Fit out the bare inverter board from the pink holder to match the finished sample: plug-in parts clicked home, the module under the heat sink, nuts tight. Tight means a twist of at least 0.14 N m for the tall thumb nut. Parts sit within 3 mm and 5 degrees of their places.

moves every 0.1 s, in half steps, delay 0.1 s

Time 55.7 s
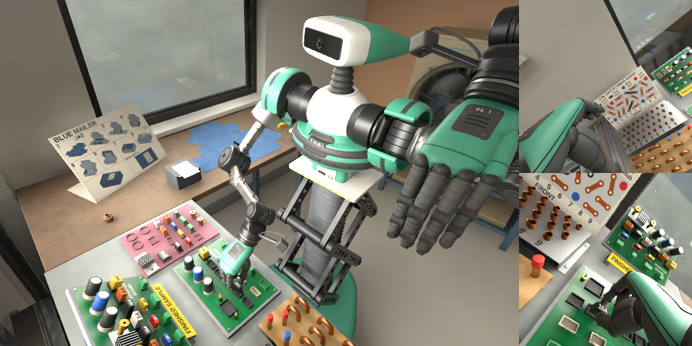C535 R484684376499600499427499432003t515533624i516559626m507544569r491541561l479540555e476643475 L551560320500600500572500569096t515512623i521394624m504394625r487393622l472396602e621575353

R500514500
R500512500
hold
hold
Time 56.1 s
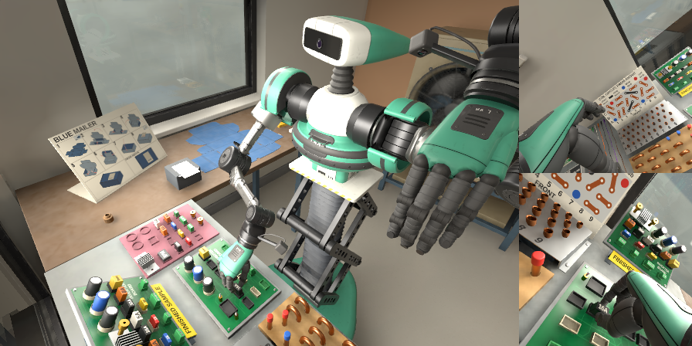C535 R484686376499600499427499432003t515533624i516558626m507544569r491541561l479540555e477644475 L551560320500600500572500569096t515512623i521394624m504394625r487393622l472396602e621575353

hold
R500502500t501502499i500498499
Rt500499500i500499500
Ri500501500
R499498504t500499500i500502500
R488480515t500498500i500503500
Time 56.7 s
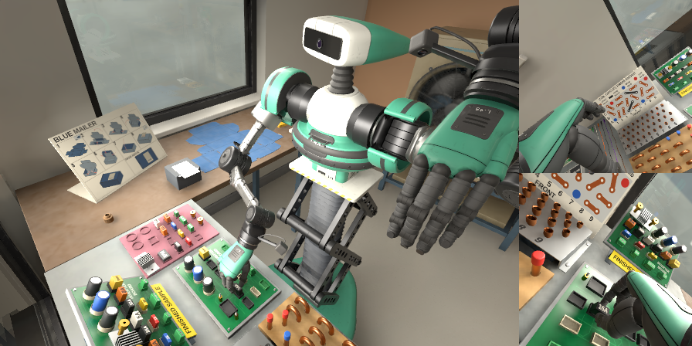C535 R484687376499600499427499432004t515532624i516559626m507544569r491541561l479540555e477644475 L551560320500600500572500569096t515512623i521394624m504394625r487393622l472396602e621575353

R474464529t500497500i500503500
R451466550i499505500m500500501r500500501l500500501
R434484567t500499500i499503500m500500502r500500502l500500502e456486571
R423494580502498501500
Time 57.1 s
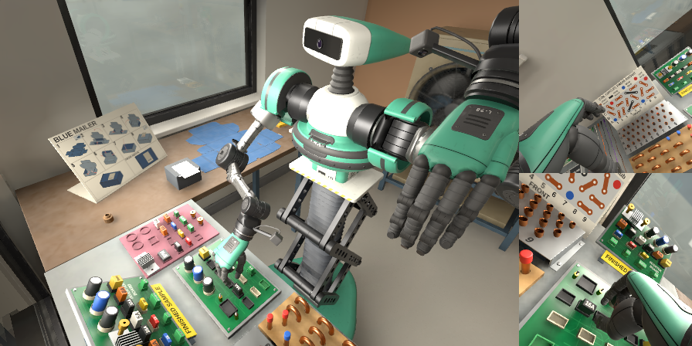C535 R479682381499600499427499432009t515529624i516563626m507544569r491541561l479540555e473643481 L551560319500600501572500569096t515512623i521394624m504394625r487393622l472396602e621575353

R420498583m499500502r499500502l500500502
R420498583m499500502r499500502
R420500583m500500502r500500502
R420500583500498500500m500500502l500499501e471458594
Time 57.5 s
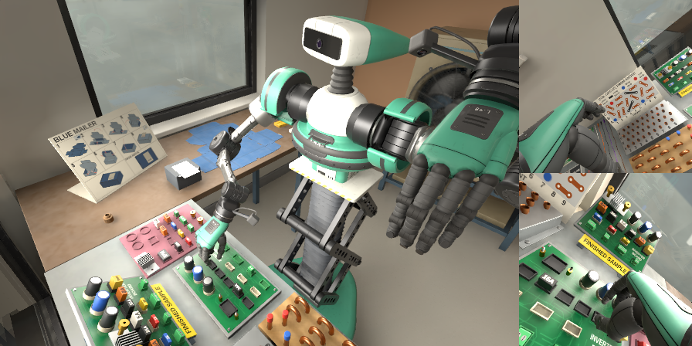C535 R463681397499600499427499431010t515529624i515565626m506543571r490541564l478540558e465639499 L551560320500600501572500569096t515512623i521394624m504394625r487393622l472396602e621575353

R419500585m500500502
R419498585m500500502r500499501
R420500583503500499500l501500501
R421500579503498499500
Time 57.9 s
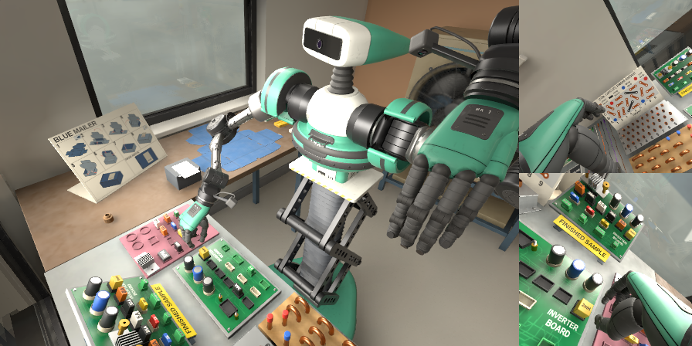C535 R447681415499600499428499431010t515529624i515565626m506543574r490540566l478539559e461630518 L551560320500600501572500569096t515512623i521394624m504394625r487393622l472396602e621575353

R425504574
R438514562
R455522547
R476518525
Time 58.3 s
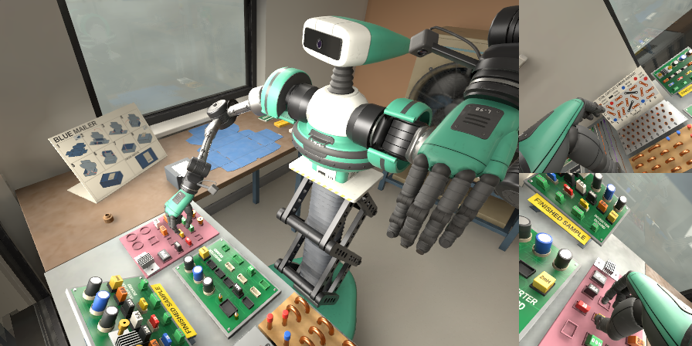C535 R433682430500600501429500430010t515529624i515565626m506543574r490540566l479540559e461621531 L551560320500600500572500569096t515512623i521394624m504394625r487393622l472396602e621575353

R492508510
hold
hold
hold
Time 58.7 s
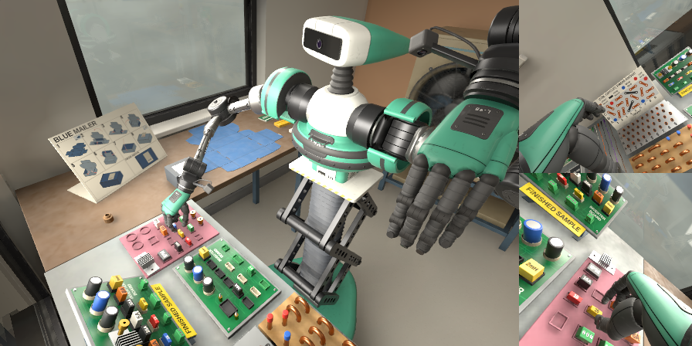C535 R430685433500600501429500430010t515529624i515565626m506543574r490540566l479540559e461619533 L551560320500600500572500569096t515512623i521394624m504394625r487393622l472396602e621575353

R501510498500502500500
R500522500500504500500
R502530501
R500526500
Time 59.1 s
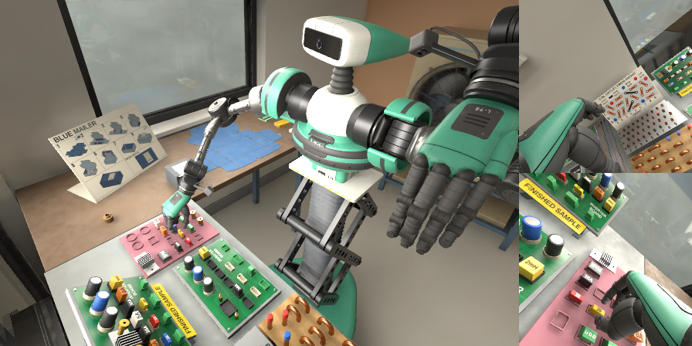C535 R430688433500600501427500431010t515529624i515565626m506543574r490540566l479540559e462621532 L551560320500600500572500569096t515512623i521394624m504394625r487393622l472396602e621575353

R500518500
hold
hold
hold
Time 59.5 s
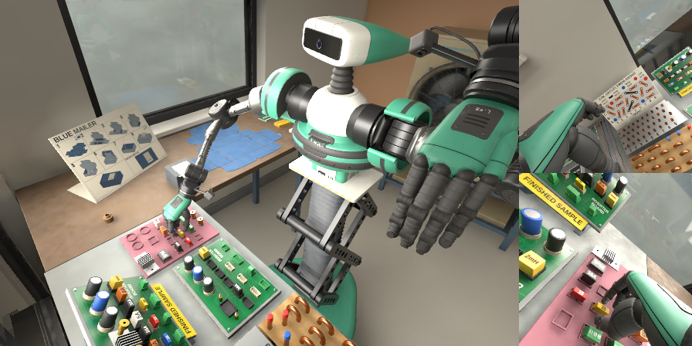C535 R430691433500600501427500431010t515529624i515565626m506543574r490540566l479540559e462622532 L551560320500600500572500569096t515512623i521394624m504394625r487393622l472396602e621575353

hold
Rt500503500i500495500
Rt500505500i501493500
Ri501493499
Rt500504500i501493499
Rt500504500i501494500
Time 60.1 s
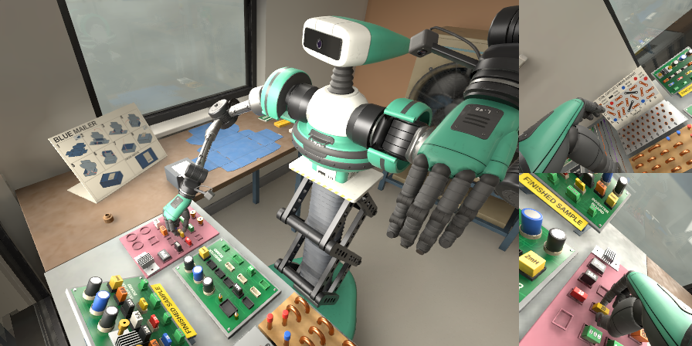C535 R430691433500600501427500431002t515533624i516557625m506543574r490540566l479540559e462622532 L551560320500600500572500569096t515512623i521394624m504394625r487393622l472396602e621575353

Rt500504500i500497500
Rt500503499i500497498m500500499r500501499
Ri500496498m500500497r500500497l500500498
R503496499t500506498i501494498
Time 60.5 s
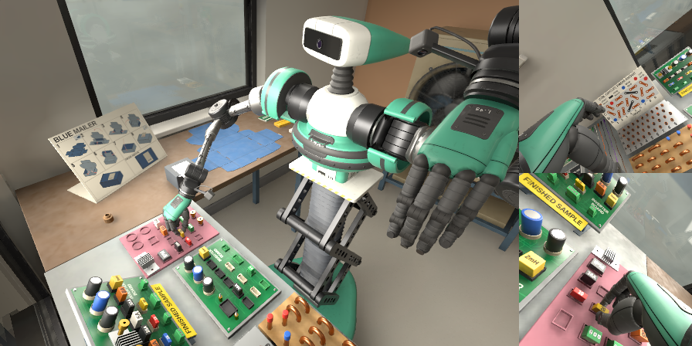C535 R430691433500600501427500431000t515535625i516556625m506543574r490540566l479540559e462622532 L551560320500600500572500569096t515512623i521394624m504394625r487393622l472396602e621575353

R506470496m500500497r500500497l500500497
R514446490m500500497e491480501
R535440475e489490489
R559454458m500500498r500501498l500500499
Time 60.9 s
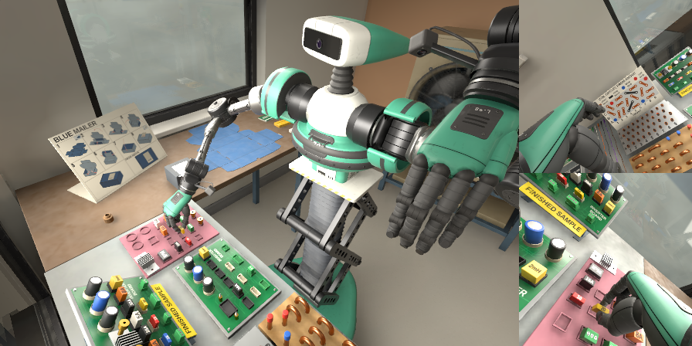C535 R431684432499600501427500431000t515535624i516555626m506544570r490540562l479540556e461620532 L551560320500600500572500569096t515512623i521394624m504394625r487393622l472396602e621575353

R577472443
R583486437
R589496433
R592500432
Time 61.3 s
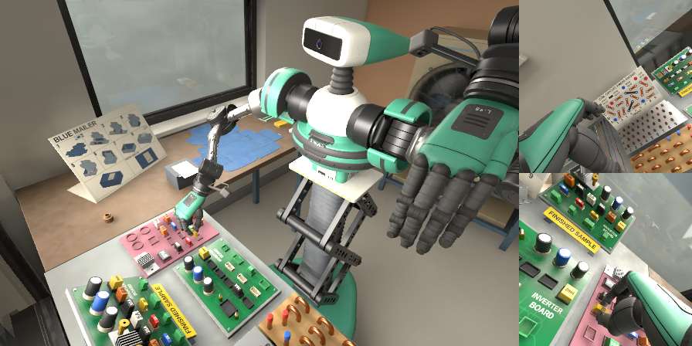C535 R447679420500600501427500431000t515535624i516555626m506544568r490541561l479540555e460626525 L551560320500600500572500569096t515512623i521394624m504394625r487393622l472396602e621575353

R591500434
R591500434e518542417
R586506436
R578512442500502500500
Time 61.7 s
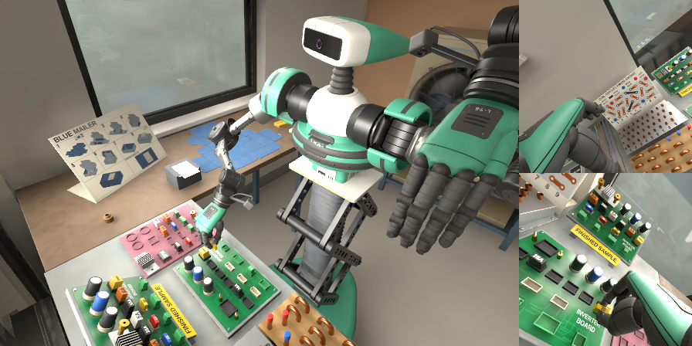C535 R465679407499600500427500432000t515535624i516555626m506544568r490541561l479540555e463636509 L551560320500600500572500569096t515512623i521394624m504394625r487393622l472396602e621575353

R561528457
R543536471
R520528486
R506510496
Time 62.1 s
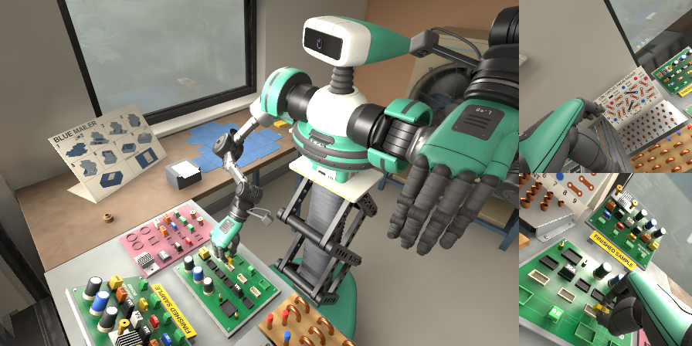C535 R476684398499600501426500432000t515535624i516555626m506544568r490541561l479540555e469643497 L551560319500600501572500569096t515512623i521394624m504394625r487393622l472396602e621575353

hold
hold
hold
R498502499499502497500
R498506499499504497500
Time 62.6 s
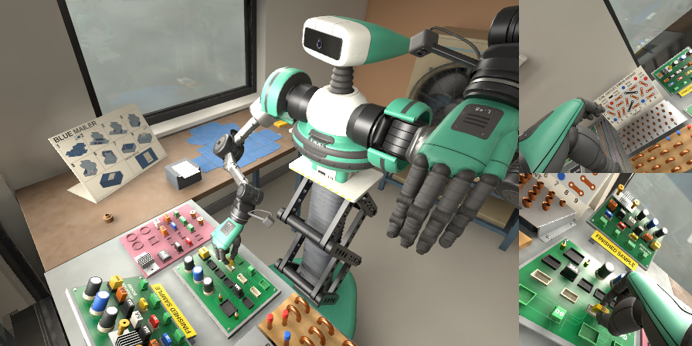C535 R476685398500600500426500432000t515535624i516555626m506544568r490541561l479540555e469643497 L551560320500600500572500569096t515512623i521394624m504394625r487393622l472396602e621575353

R498510499
R500514500
R500514500t502506499
R500512500
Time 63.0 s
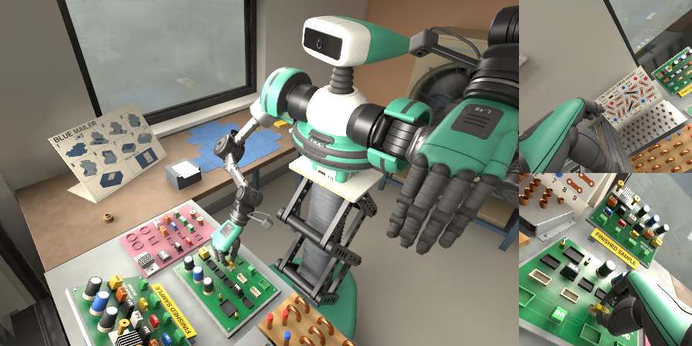C535 R476687398501600500425500433000t515535624i516555626m506544568r490541561l479540555e470644497 L551560320500600500572500569096t515512623i521394624m504394625r487393622l472396602e621575353

hold
hold
hold
R500494500
R500486500498500499500
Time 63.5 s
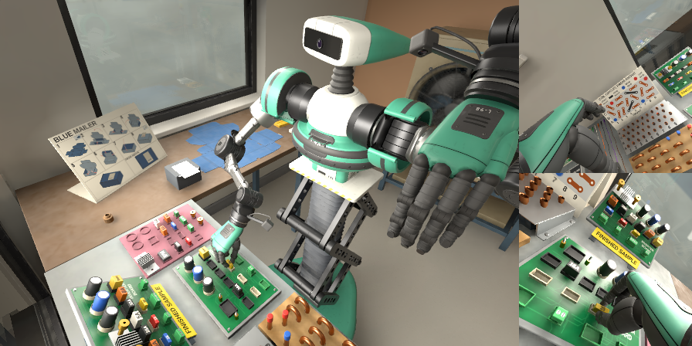C535 R476688398501600500425500433000t516535625i516555626m506544568r490541561l479540555e470644497 L551560320500600500572500569096t515512623i521394624m504394625r487393622l472396602e621575353

R499486502492500493500
R499490504488500487500
R496494505485500484500e491492535
R497494503482498485500
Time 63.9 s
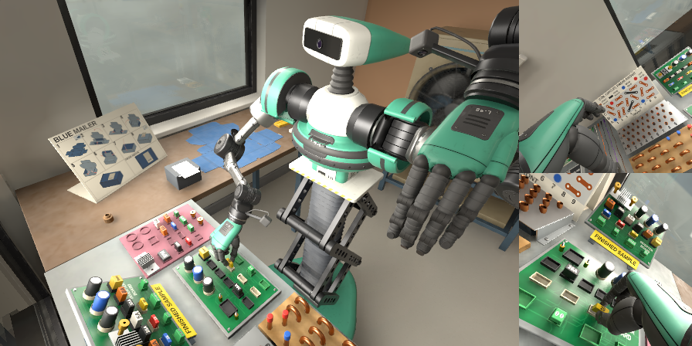C535 R476686398505600495425501433000t516535625i516555626m506544568r490541561l479540555e470644500 L551560319500600501572500569096t515512623i521394624m504394625r487393622l472396602e621575353

hold
R499500502495500496500
hold
hold
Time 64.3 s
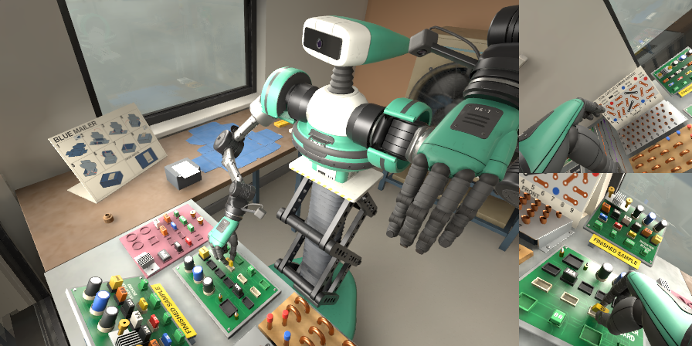C535 R476685398512599487426500433000t516535625i516555626m506544568r490541561l479540555e469643504 L551560320500600500572500569096t515512623i521394624m504394625r487393622l472396602e621575353

hold
R501500498505496504500
R503504497510492508500
R503508497
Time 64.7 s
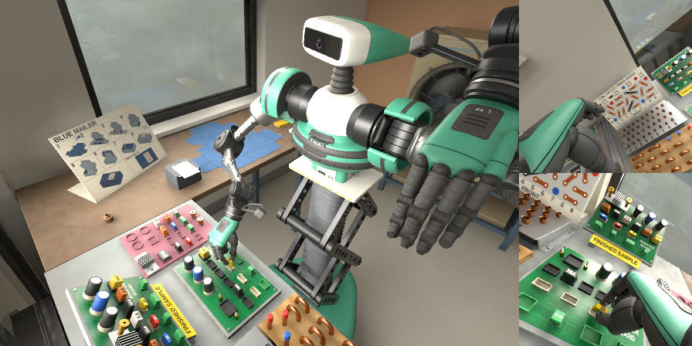C535 R476685398511599488426500432000t516535625i516555626m506544568r490541561l479540555e469643504 L551560320500600500572500569096t515512623i521394624m504394625r487393622l472396602e621575353

R503514499506498502500
R500514500502500501500
R500512500
R499508502t500506498
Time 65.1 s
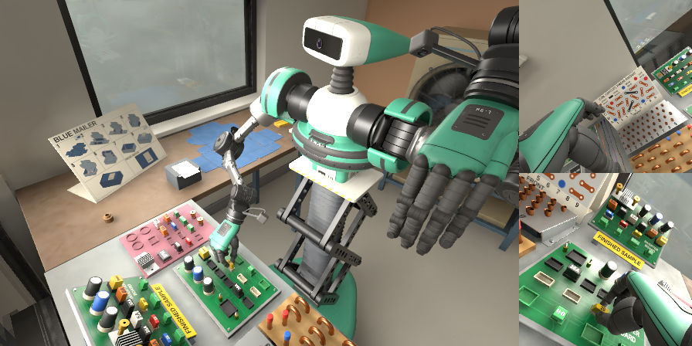C535 R476688398509599493428501430000t516535625i516555626m506544568r490541561l479540555e469643502 L551560320500600500572500569096t515512623i521394624m504394625r487393622l472396602e621575353

hold
R500504500
hold
hold
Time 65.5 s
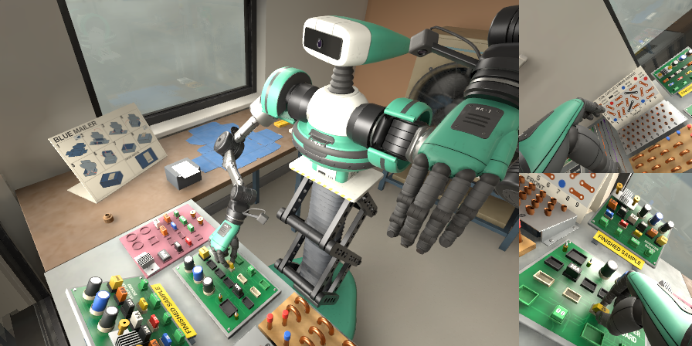C535 R476688398509599493428501430000t515535624i516555626m506544568r490541561l479540555e469643502 L551560320500600500572500569096t515512623i521394624m504394625r487393622l472396602e621575353

Rt500503499i500497499
R500506500t500501500i500501500
Rt500499500
R499500502t500498500i500502500
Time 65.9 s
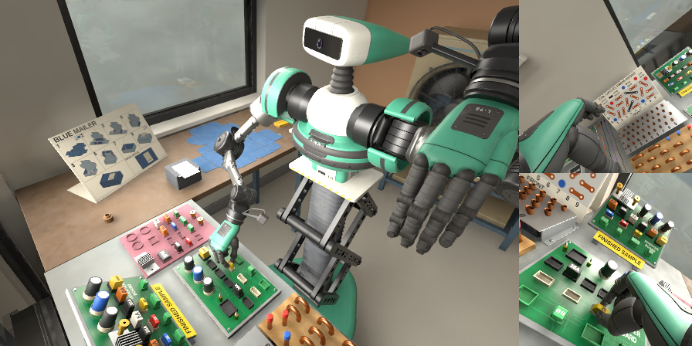C535 R476688398509599493428501430000t515535624i516556626m506544568r490541561l479540555e469643502 L551560320500600500572500569096t515512623i521394624m504394625r487393622l472396602e621575353

R492476510t500498500i500502500
R481456521t500497500i499503500
R461458541501500503500t500495500i499507500m500500502r500500502l500500502
R443476560503498503500t500497500r500499503e471460560
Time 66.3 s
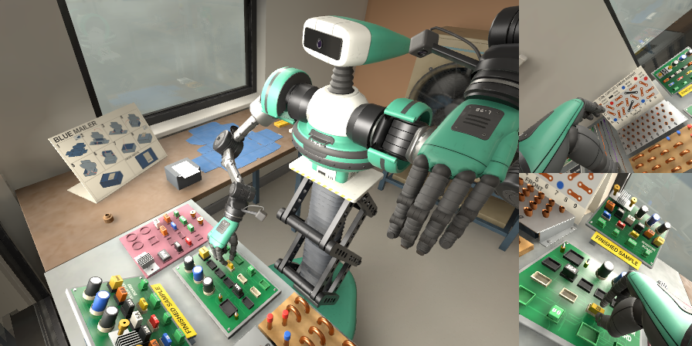C535 R474685400509599493428501431003t515532625i516558626m506544568r490541561l479540555e468642504 L551560319500600501572500569096t515512623i521394624m504394625r487393622l472396602e621575353

R432490573503500503500m500500502r500499504l500499502e472452575
R426494577503500503500m500500502l500500502
R426498579505500504500m500500502
R426498579m500500502r500500501
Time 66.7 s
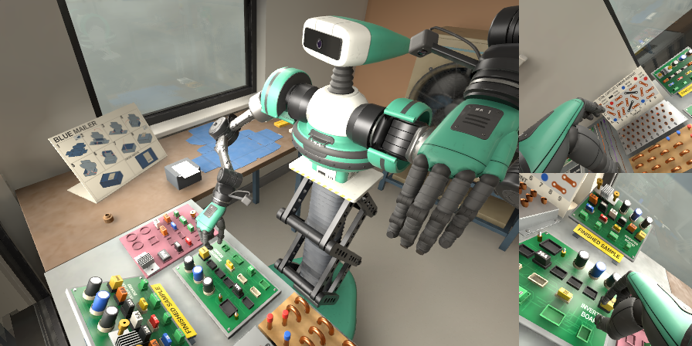C535 R462681413506600495428501430009t515529625i515564626m507544571r491540565l478539558e463633518 L551560320500600501572500569096t515512623i521394624m504394625r487393622l472396602e621575353

R428500578503500503500m500500502l501500501
R426498577503500503500
R426498579505500504500
R426500579505500504500
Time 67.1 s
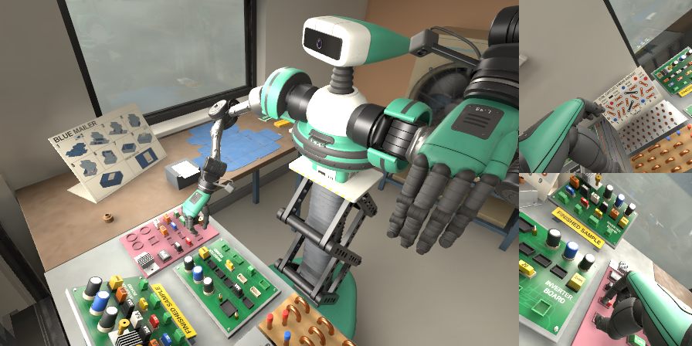C535 R447681429504600497429501430010t515529625i515564626m507543573r491540566l479539559e462621533 L551560320500600501572500569096t515512623i521394624m504394625r487393622l472396602e621575353

R427502575502500505500
R433504571502500505500
R444512558
R460518543502500501500
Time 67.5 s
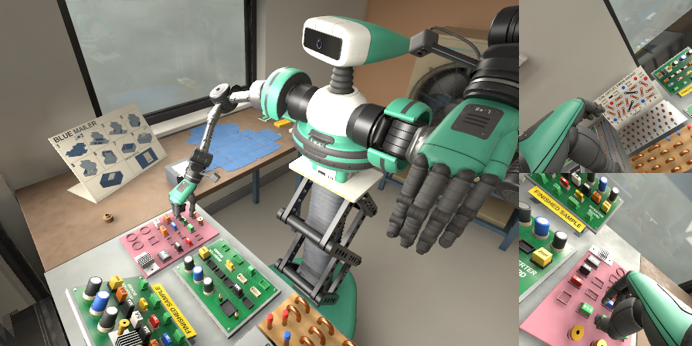C535 R433682445501600500429500430010t515529625i515564626m507543574r491540566l479539559e463607543 L551560320500600501572500569096t515512623i521394624m504394625r487393622l472396602e621575353

R478516524502500501500
hold
hold
hold
